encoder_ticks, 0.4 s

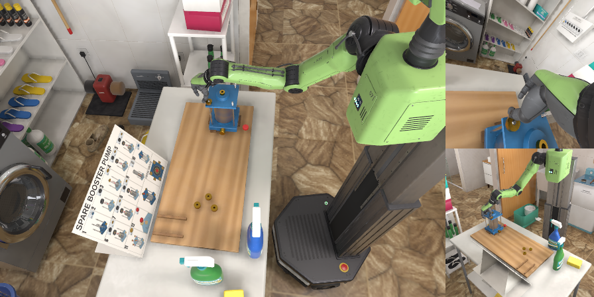R joints 20 26 88 -81 44, 565 -403 212, 1 0 -100, 68 -73 1, 16, tips 25 27 123, 15 72 126, 6 43 74, -10 41 66. Torso joints 909. Base. Camera 480 483 1169, 1 -54 -84, -100 8 -7
2275,2347,3045,1132,2550,16,25,27,123,15,72,126,6,43,74,-10,41,66,909,0,0,2048

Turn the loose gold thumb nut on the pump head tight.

2236,2359,3096,1102,2582,18,10,24,124,15,70,126,6,44,75,-10,41,66,909,0,0,2047
